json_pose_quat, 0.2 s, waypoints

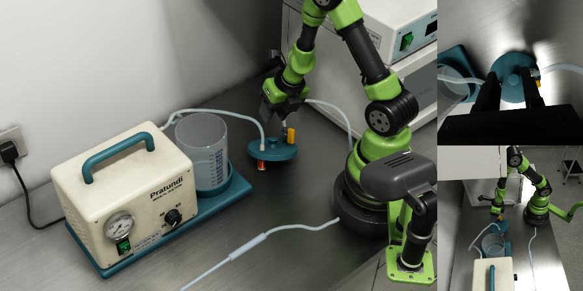R 238 -159 113, 32 -8 -94, -79 -57 -22, 34. Camera 161 897 1048, 14 -70 -70, -99 -15 -4
{"arm": {"position": [0.238, -0.159, 0.113], "rotation": [0.042, -0.871, 0.463, -0.162], "gripper": 0.034}}

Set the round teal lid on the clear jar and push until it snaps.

{"arm": {"position": [0.237, -0.149, 0.094], "rotation": [0.052, -0.873, 0.461, -0.151]}}
